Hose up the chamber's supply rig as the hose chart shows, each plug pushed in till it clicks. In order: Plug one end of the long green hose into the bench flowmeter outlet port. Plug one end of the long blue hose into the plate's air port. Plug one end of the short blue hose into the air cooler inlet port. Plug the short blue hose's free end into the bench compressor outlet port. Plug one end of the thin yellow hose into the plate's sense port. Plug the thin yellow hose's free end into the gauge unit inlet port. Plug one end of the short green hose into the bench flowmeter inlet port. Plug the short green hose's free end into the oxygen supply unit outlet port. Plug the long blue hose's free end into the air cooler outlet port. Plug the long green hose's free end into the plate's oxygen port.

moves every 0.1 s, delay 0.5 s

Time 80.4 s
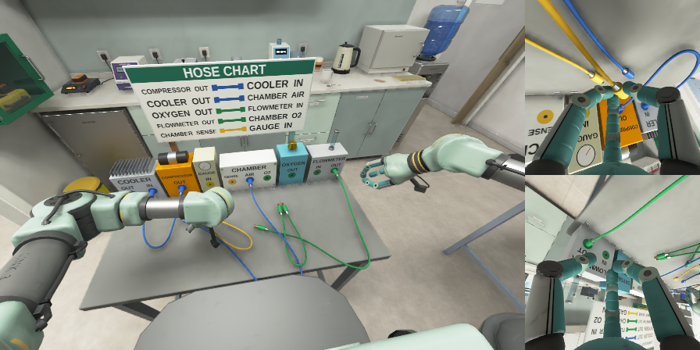C545 R588614365463580547413487452018t500466646i508504647m493504647e638558272 L446639341459582540443512418006t500524645i505498647m495498647e403583302

L527503528500526499500
L526503528500526500500
L524504529500525500500
L520503528500521500500
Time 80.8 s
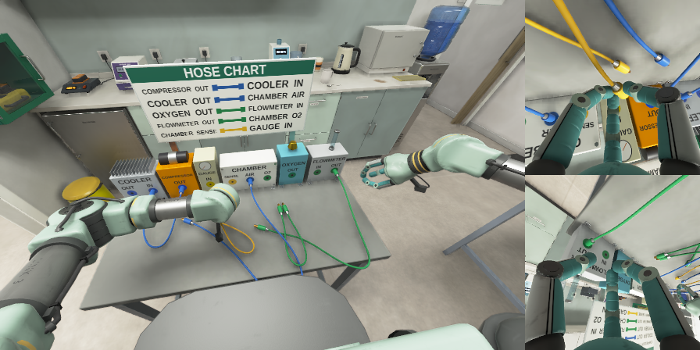C545 R588614365463580547413488452018t500466646i508504647m493504647e639558272 L458641351473582550422511439006t500524645i505498647m495498647e406589302

L515503525500517499500
L509502518501511499500
hold
hold
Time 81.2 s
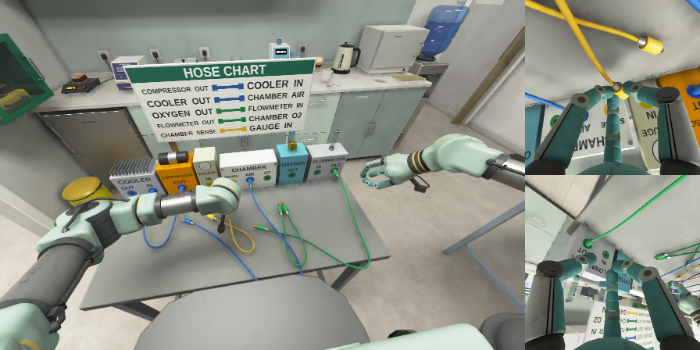C545 R588614365463580547413488452018t500466646i508504647m493504647e638558272 L467643360488583555408512463006t500524645i505498647m495498647e409590302

hold
hold
hold
hold
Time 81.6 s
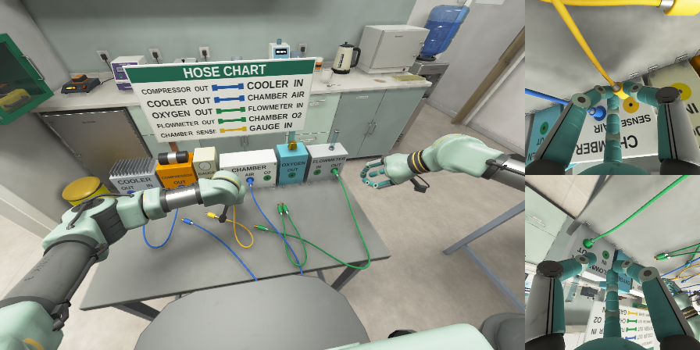C545 R588614365463580547413488452018t500466646i508504647m493504647e638558272 L473644369500583556402512482006t500524645i505498647m495498647e411589304

L499499499
hold
hold
L496493505497502500500
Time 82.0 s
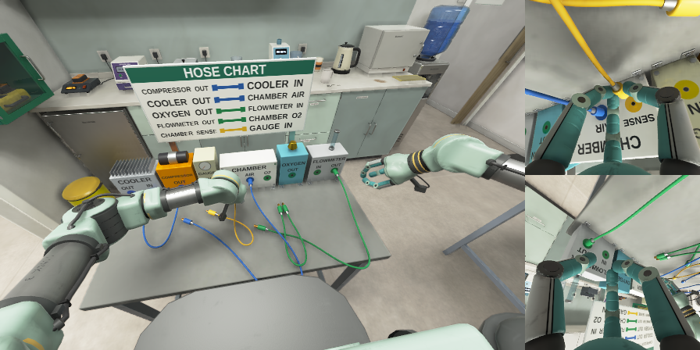C545 R588614365463580547413488452018t500466646i508504647m493504647e639558272 L474644370501582557402512484006t500524645i505498647m495498647e411589304

L494489511495504499500
L492487518495504499500
L493491520496503499500
L495495519
L496497517
L497498514
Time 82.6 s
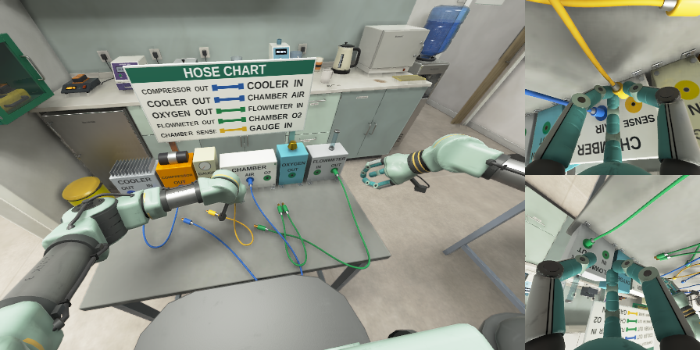C545 R588614365463580547413488452018t500466646i508504647m493504647e638558272 L474644371502583556402512485006t500524645i505498647m495498647e411589304

L497498514
L497498516m537520462
L497498516
L497498515
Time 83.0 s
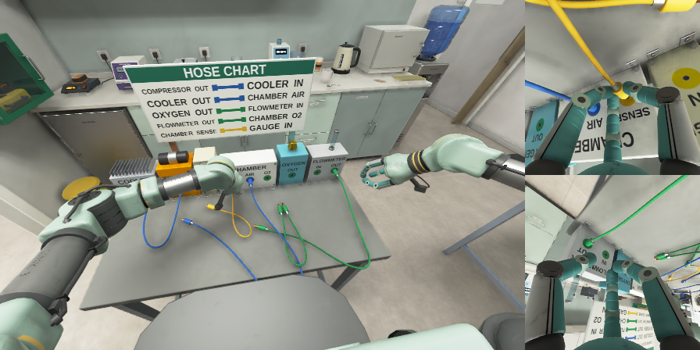C545 R588614365463580547413488452018t500466646i508504647m493504647e639558272 L472642377504585552402512488006t500524645i505498647m495498647e411585306

hold
hold
hold
hold
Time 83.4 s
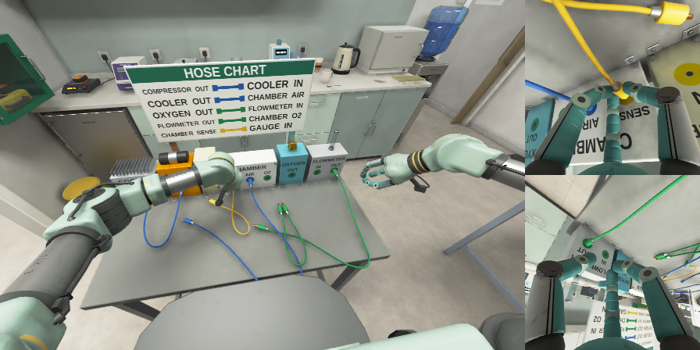C544 R588614365463580547413488452018t500466646i508504647m493504647e638558273 L472642381504586551402512487006t500524645i505498647m496499647e413584308

L499499502
L500499496
L500499495
hold
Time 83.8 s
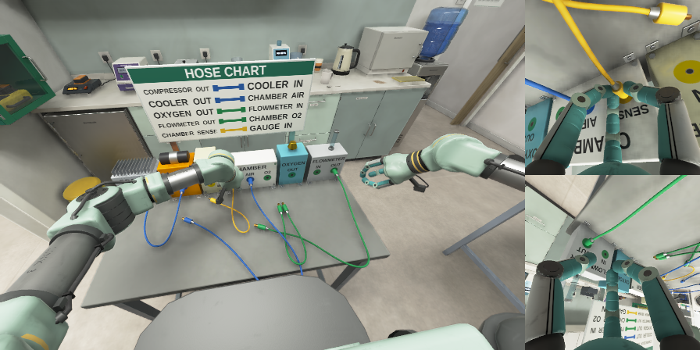C544 R588614366463580547413488452018t500466646i508504647m493504647e638558275 L472642383504586551402512487006t500524645i506498647m497499647e415584309

hold
hold
hold
hold
Lt500508500i494503496m506502495
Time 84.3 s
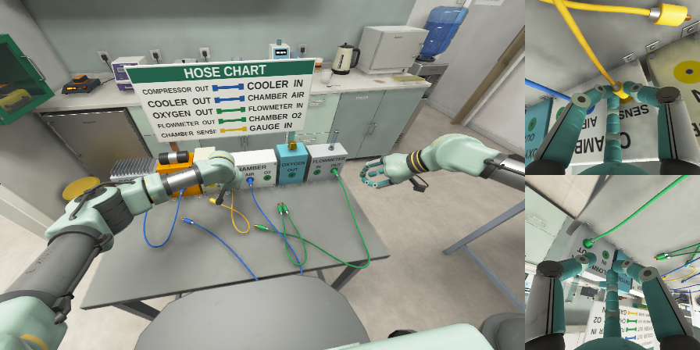C544 R588614365463580547413487452018t500466646i508504647m493504647e638558274 L471641381504586551402512487006t500524645i505498647m496499647e414584308

Lt500517499i502498499m497497499
hold
Lt500512499i501498500m499497500
Lt500499501
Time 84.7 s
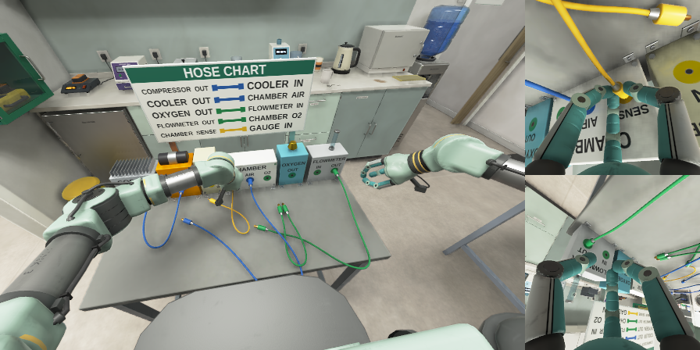C545 R588614365463580547413488452018t500466646i508504647m493504647e639558272 L471641380504585552402512487006t500524645i505498647m496499647e413584307

Lt500494502
Lt500493502
hold
Lt500498501
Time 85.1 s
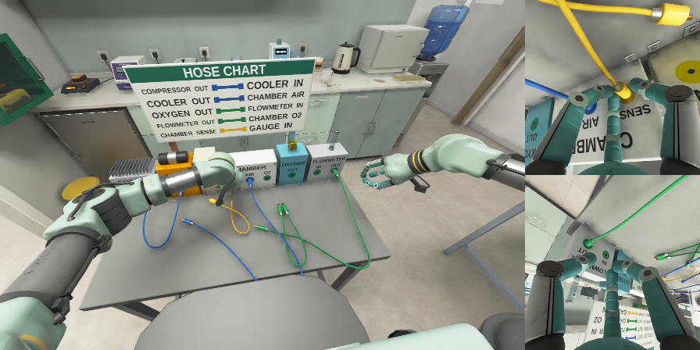C545 R588614364463580547413487452018t500466646i508504647m493504647e638558272 L472641380504585552402512488019t500538644i507497647m493498646e413584306

hold
hold
hold
R487500499500499500500 L498489493
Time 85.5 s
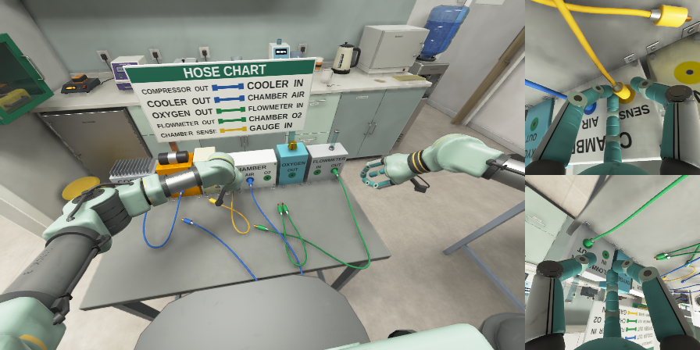C545 R588614365463580547413488452018t500466646i508504647m493504647e639558272 L472641380504585552402512488019t500536646i508496647m492496647e413585307

R473502499500497500500 L494478486500501500500
R453505499500494500500 L483467476501502500500
R440507500500493500500 L469462468501504500500
R430508500500492500500 L456465462501505500500
R427508500500491500500 L446470460501506500500
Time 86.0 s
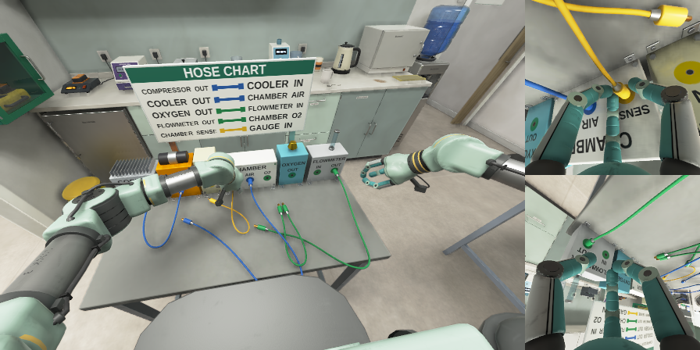C545 R588614365463580547413488452018t500466646i508504647m493504647e639558272 L472641380504585552402512488018t500534647i508496647m492496647e413585307

R426509500500491500500 L441477461501506500500
R426509500500491500500 L438482463502506500500
R426509500501491500500e466517546 L436484465502505500500
R426508500501491500500 L435487466502505500500
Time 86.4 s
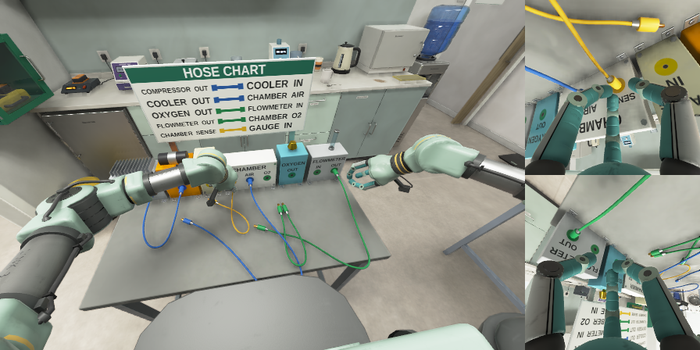C545 R574616365460580544416487447018t500466646i508504647m493504647e636560278 L466632373505585553401512490018t500534647i508496647m492496647e405581305

R426507500501491500500 L433488467501505500500
R426508500500491500500 L433490468501506500500
R427508500500491500500 L432491469501506500500
R427509500500491500500 L432490470502506500500
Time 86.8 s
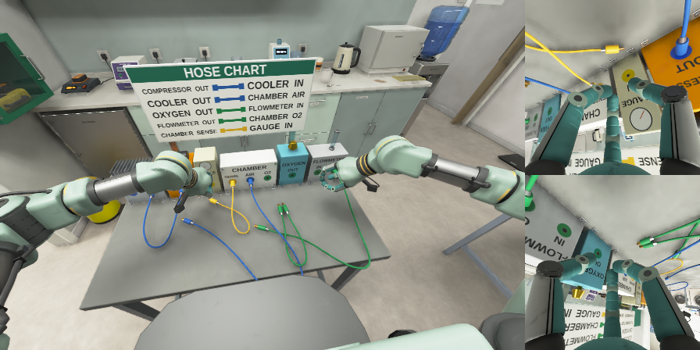C545 R551619365456580540422487439018t500466646i508504647m493504647e629566291 L448625361509584554401512497018t500534647i508496647m492496647e386575293

R427508500500491500500 L432490471502506500500
R427509500500491500500 L432490472502506500500
R427509500501491500500 L432489473502506500500
R427509500501491500500 L432489474502505500500
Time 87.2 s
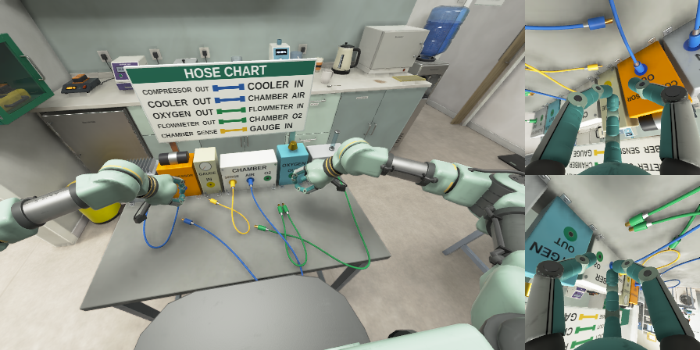C545 R527623365452580536428487431018t500466646i508504647m493504647e618572305 L428622351512583554401512503018t500534647i508496647m492496647e370572275

R428510500501491500500 L432489474502505500500
R428510501500491500500 L434488476502505500500
R429511501500491500500 L443489480501505500500
R429512501500491500500 L455490484501504500500
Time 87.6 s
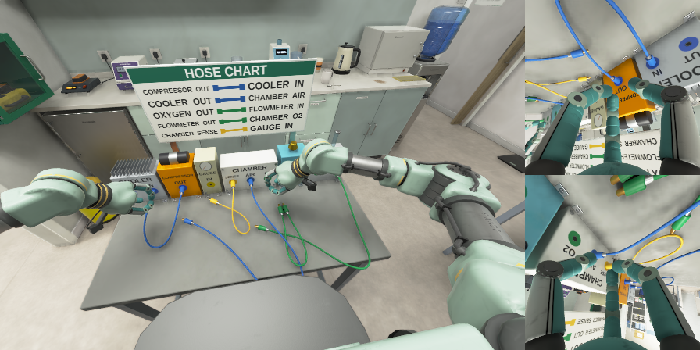C545 R504626366449580530436487425018t500466646i508504647m493504647e601577317 L406619342516582555401513510018t500534647i508496647m492496647e359567253

R430515500500492501500 L473493490501503500500
R433518500500492501500 L487495494
R445521500500493501500
R459522500501494500500 L500498499
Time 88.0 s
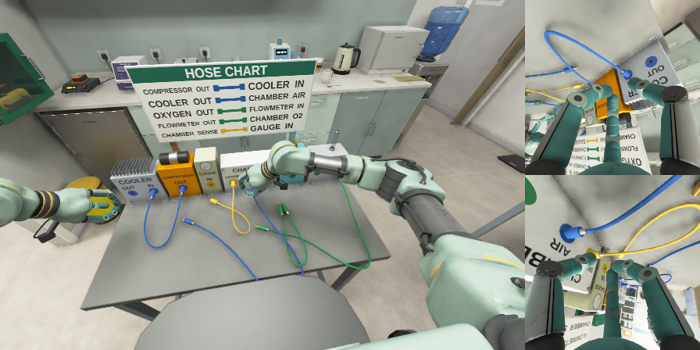C545 R481630366446580525443488418018t500466646i508504647m493504647e582581326 L385616335519581556402513515018t500534647i508496647m492496647e355561235

R478517499501496500500
R490509498
hold
hold
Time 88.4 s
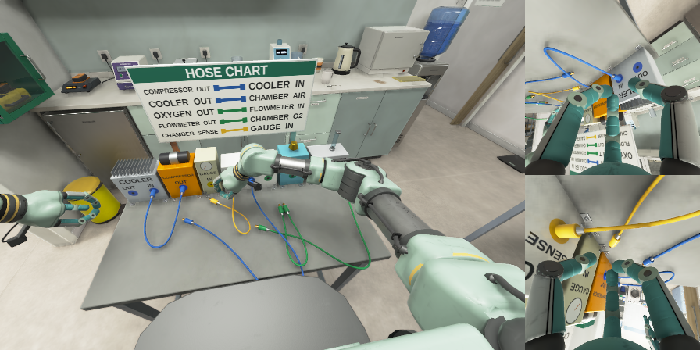C545 R458635366444580520451487414018t500466646i508504647m493504647e561584329 L375614331521580556403513518018t500534647i508496647m492496647e355558229

L502498499
hold
hold
hold
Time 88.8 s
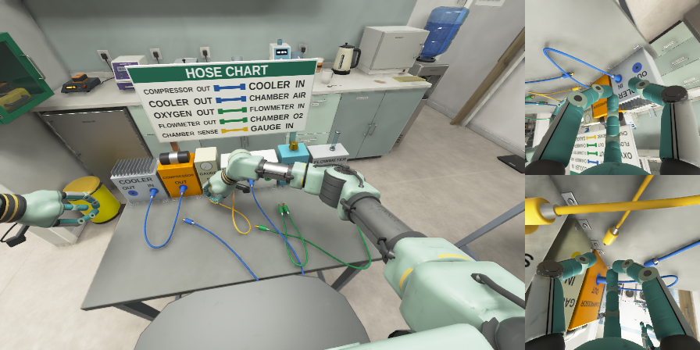C545 R450640366443580517456488411018t500466646i508504647m493504647e549588328 L375614331521580556403513519018t500534647i508496647m492496647e355558228

R503498499 L503498499
R504498499
hold
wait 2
R501507498
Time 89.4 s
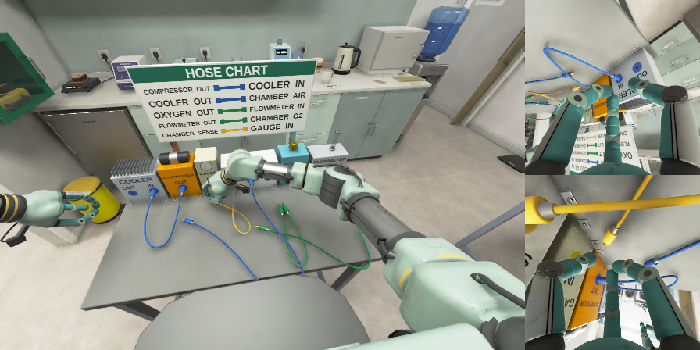C545 R450640366443580518456488411018t500466646i508504647m493504647e549588328 L375614331521580556403513519018t500534647i508496647m492496647e355558229

R502516497
R502528496500499500500
R502534497 L502499500
R502531498
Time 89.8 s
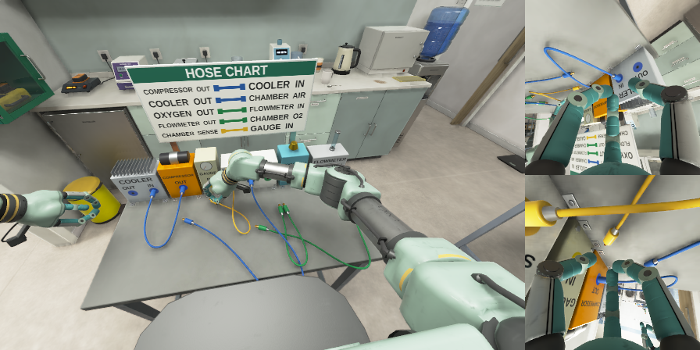C545 R451640366443580518455488411018t500466646i508504647m493504647e550588328 L376614331521580556403513519018t500534647i508496647m492496647e355558229

R502524498500499500500
R502513498 L501498499
hold
hold
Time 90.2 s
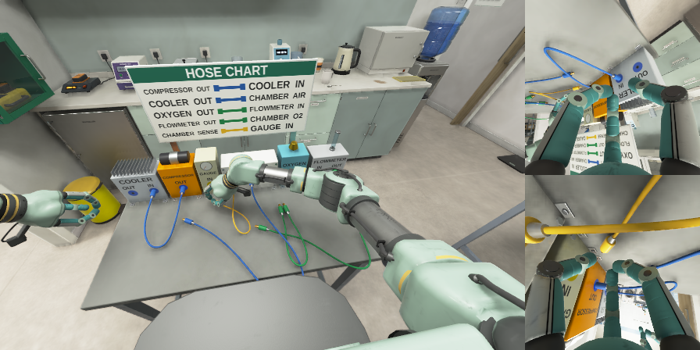C545 R451646366443580517456488411018t500466646i508504647m493504647e549590327 L376614332521580556403513519018t500534647i508496647m492496647e355558229

hold
Rt500501500
hold
Rt500504500i496498500m504498500
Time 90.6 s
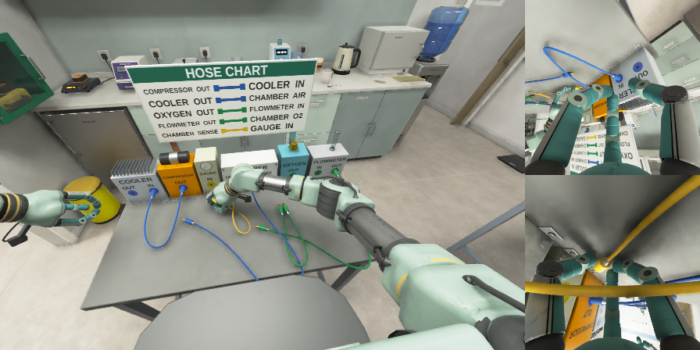C545 R451654366443580517457488411018t500466646i508504647m493504647e548595325 L376614332521580556403513519018t500534647i508496647m492496647e355558229

hold
Rt500504501
Rt500504500
Rt500505500
Rt500503500
Rt500511496i483491489m517491489
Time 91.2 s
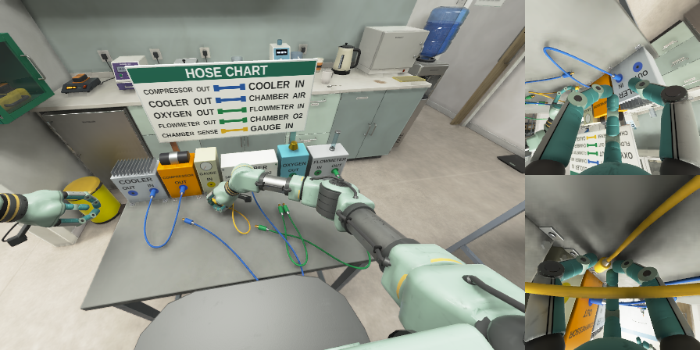C545 R451654366443580517457488411015t500468646i507504647m493503647e548595325 L376614332521580556403513519018t500534647i508496647m492496647e355558229

Rt500522489i470483475m530484475
Rt500530483i463479462m537480462
hold
Rt500526486i465481466m535482466
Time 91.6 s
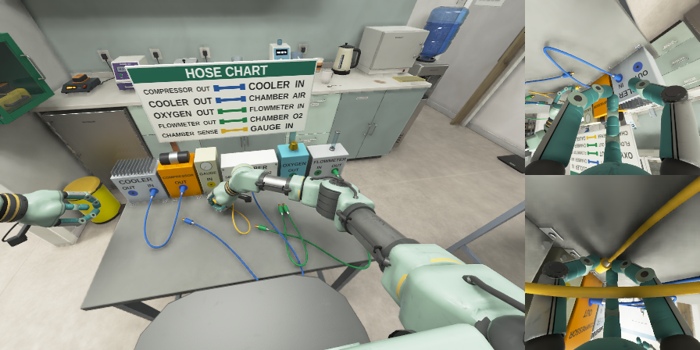C544 R451654366443580517457488411012t500472647i507503648m494503648e548595325 L376614332521580556403513519018t500534647i508496647m492496647e355558229

Rt500520491i471484475m529485475
Rt500519492i472484476m529485476
hold
R501498499
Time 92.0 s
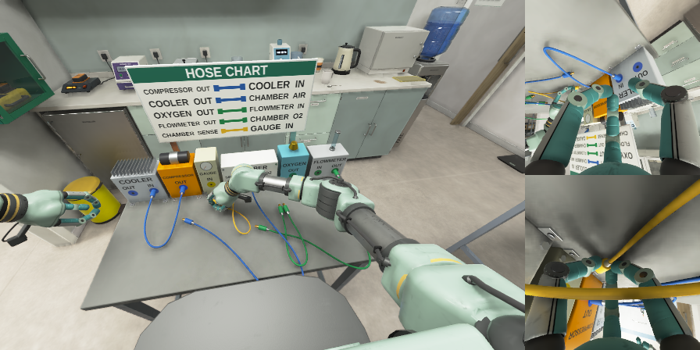C545 R451654366443580517457488411007t500475645i505502647m495501647e548595324 L376614332521580556403513519018t500534647i508496647m492496647e355558229

R500493499500502500500t500520491
R500489499500504500500
R499486499500510500500
R499486498500516500500
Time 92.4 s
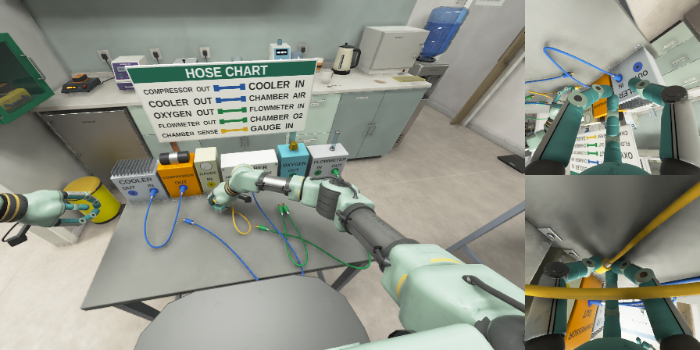C545 R451654365443580517457488411007t500475645i505502647m495501647e548595324 L376614332521580556403513519018t500534647i508496647m492496647e355558229

R499488498500520500500
R498490498500523499500
R498492498500523499500
R497492498500524499500
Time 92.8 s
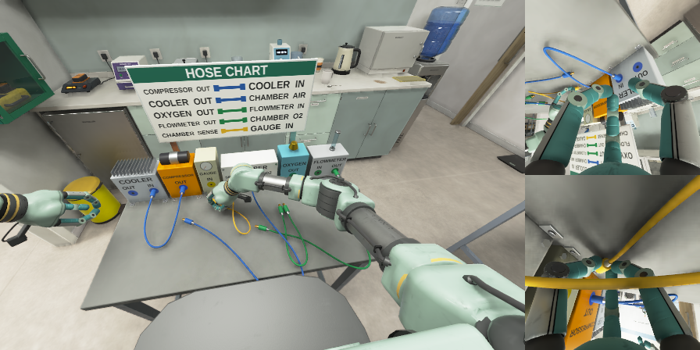C545 R451653365443580517455488411008t500475645i505502647m495501647e548595325 L376614332521580556403513519018t500534647i508496647m492496647e355558229

R498492498500524500500
R498491499500524500500
R498492498500524500500
R498492498500524500500
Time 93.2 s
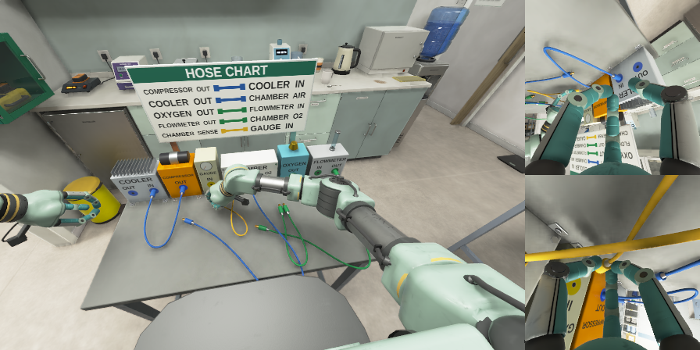C545 R450649366449581529437488423008t500475645i505502647m495501647e548594325 L376614332521580556403513519018t500534647i508496647m492496647e355558229

R497492497500524500500
R497492497500524500500
R496493496500523500500
R496495496499522500500e471499494
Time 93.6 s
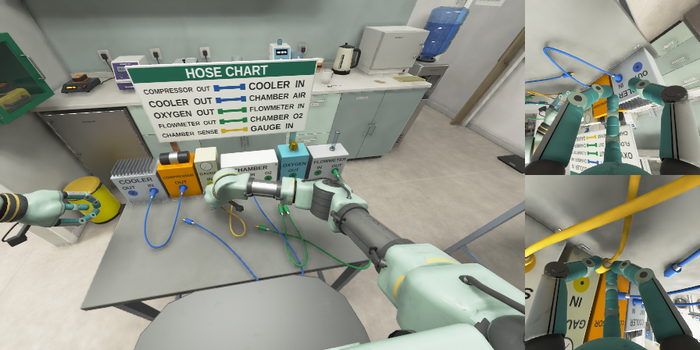C545 R450648366457581539421488439008t500475645i505502647m495501647e544595324 L376614332521580556403513519018t500534647i508496647m492496647e355558229

R495497497499518500500
R495498500500513500500
R497499501
hold
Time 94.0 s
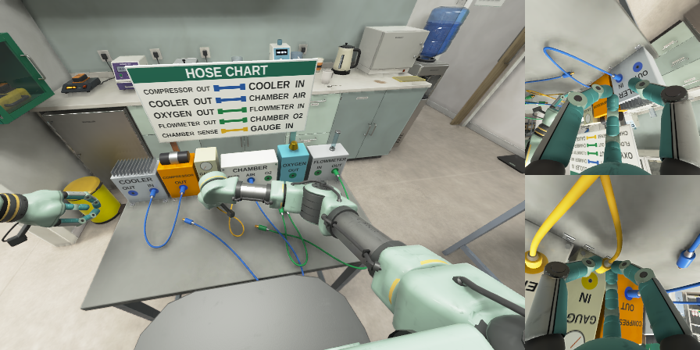C545 R449645365469581549408488462008t500475645i505502647m495501647e537596322 L376614332521580556403513519018t500534647i508496647m492496647e355558229

hold
hold
R499492503502499500500
R497487507504498501500
